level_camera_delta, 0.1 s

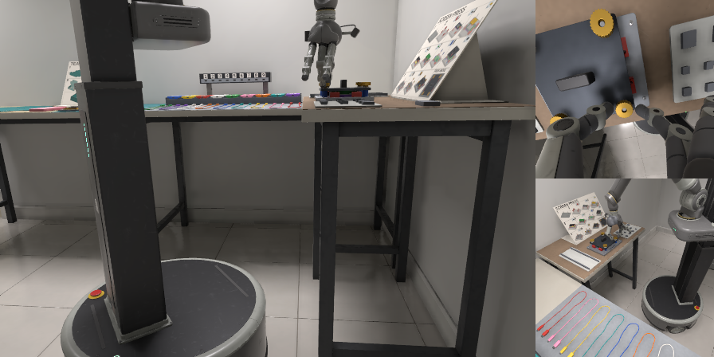R 183 -5 1181, 1 100 0, -37 0 -93, 36, tips 0 -31 175, 30 124 157, 0 28 178, -30 125 157. Base. Camera 909, -1 26 97, 100 2 0

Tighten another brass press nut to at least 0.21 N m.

R500500500500502500499t500500500i500499500m500500500r500500500 B500500500
